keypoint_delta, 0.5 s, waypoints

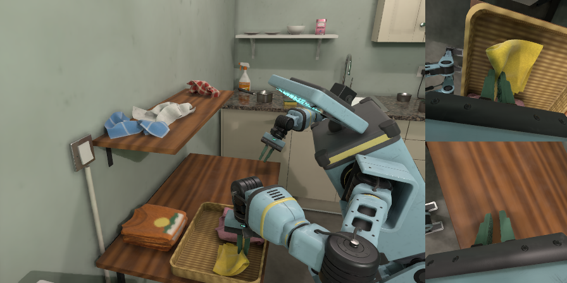R 242 613 1306, -53 77 -36, -83 -38 40, 14. L 86 632 702, -2 100 1, -97 -3 26, 7. Base. Camera 1491, 0 37 93, 100 1 0

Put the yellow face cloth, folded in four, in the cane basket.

R500500500500500500500500500 L511524497510501497502499499 B500500500
